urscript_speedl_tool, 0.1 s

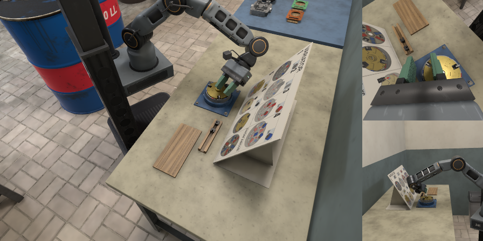R 129 606 610, -64 59 -50, -62 0 79, 35. Base. Camera 706, -4 79 61, 100 5 0

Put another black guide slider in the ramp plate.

speedl(in_tool([0.082, -0.098, 0.201, 0.57, 0.06, -0.30]), a=5)
rq_move(157)
set_base([0.000, 0.000, 0.00])
